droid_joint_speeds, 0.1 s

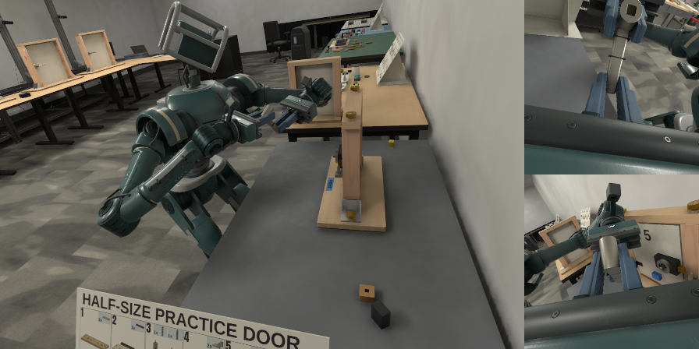R joints 49 59 -31 128 125 -36 -25, 390 -76 1098, 20 98 -1, 97 -20 -14, 20. L joints 77 38 -64 106 134 -54 -40, 391 -32 1045, -23 -93 -29, -97 20 14, 15. Torso joints 277. Base. Camera 917 -767 1378, -57 67 -48, 80 58 -14

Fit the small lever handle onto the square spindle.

[0.00, 0.00, 0.00, 0.00, 0.00, 0.00, 0.00, 1.00, 0.00, 0.00, 0.00, 0.00, 0.00, 0.00, 0.00, 0.70, 0.000, 0.000, 0.000, 0.00]
